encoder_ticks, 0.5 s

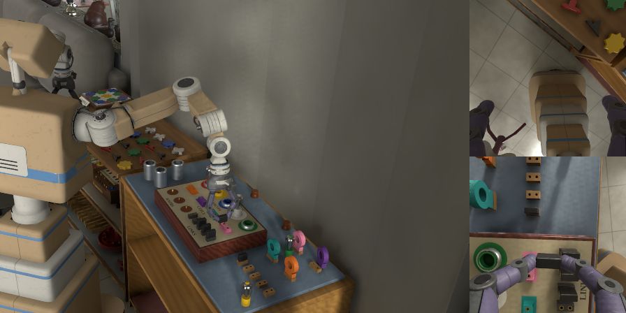R joints 117 43 78 105 70 12 -15, 19 -684 157, -15 -15 -98, -66 75 -1, 23, tips 0 -19 145, 0 20 146. L joints 132 -2 -113 80 -73 42 -99, 404 70 255, 0 0 -100, 0 -100 0, 126, tips 0 75 146, 0 -74 147. Torso joints 396. Base. Camera -1322 -980 1079, 87 18 -46, 23 -97 6
3375,2533,2933,3247,2839,2180,1877,23,0,-19,145,0,20,146,3551,2021,763,2959,1217,2529,920,126,0,75,146,0,-74,147,396,0,0,2048

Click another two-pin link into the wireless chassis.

3327,2328,2983,3520,2818,2150,1804,8,0,9,130,0,-21,122,3552,2019,764,2958,1216,2530,921,126,0,75,146,0,-74,147,396,0,0,2048
